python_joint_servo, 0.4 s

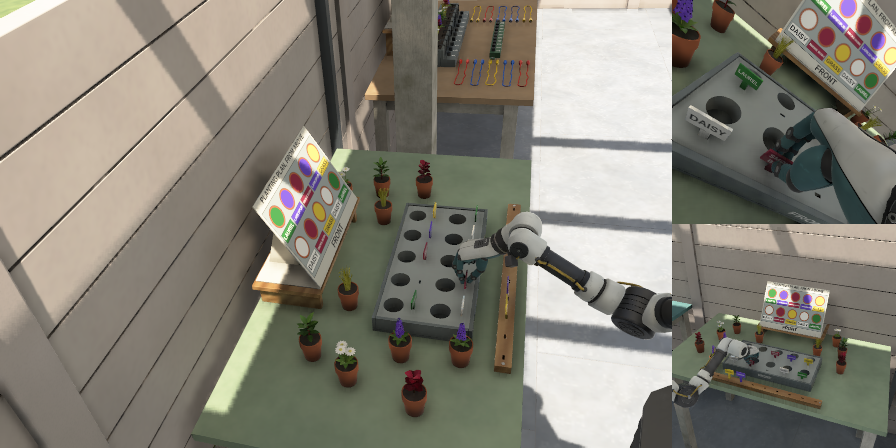R joints 32 30 87 37 -71 -8, 604 -401 35, 17 3 -99, 98 12 17, 0, tips 16 39 124, 24 53 125, 7 54 125, -10 43 56, -22 41 51. Torso joints 342. Base. Camera 321 772 1161, 39 -69 -61, -90 -43 -9
arm.servo_j([0.555, 0.528, 1.526, 0.640, -1.240, -0.138])
arm.gripper.move(0.000)
arm.move_thumb(0.016, 0.039, 0.124)
arm.move_index(0.024, 0.053, 0.125)
arm.move_middle(0.007, 0.054, 0.125)
arm.move_ring(-0.010, 0.043, 0.056)
arm.move_little(-0.022, 0.041, 0.051)
torso.move(0.342)
base.move(0.000, 0.000, 0.000)

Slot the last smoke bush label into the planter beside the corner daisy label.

arm.gripper.move(0.006)
arm.move_thumb(0.016, 0.036, 0.124)
arm.move_index(0.024, 0.055, 0.125)
arm.move_middle(0.007, 0.056, 0.125)
arm.move_ring(-0.011, 0.043, 0.055)
arm.move_little(-0.021, 0.041, 0.052)
